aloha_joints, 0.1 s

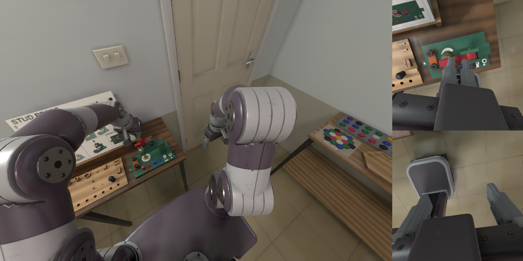R joints 29 -16 31 120 0 44 -29, 276 -309 195, 0 0 -100, 0 -100 0, 94. L joints -23 13 19 90 0 38 0, 496 2 241, 31 -13 -94, -39 -92 0, 10. Torso joints 651. Base. Camera 7 -41 742, 54 -33 -77, -52 -86 0
[-0.404, 0.226, 0.333, 1.567, 0.001, 0.667, 0.003, 0.10, 0.508, -0.273, 0.546, 2.102, 0.000, 0.766, -0.508, 1.00, 0.651, 0.000, 0.000, 0.000]

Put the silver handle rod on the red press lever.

[-0.405, 0.230, 0.340, 1.571, 0.001, 0.652, 0.003, 0.00, 0.508, -0.272, 0.546, 2.102, 0.000, 0.766, -0.508, 1.00, 0.651, 0.000, 0.000, 0.000]
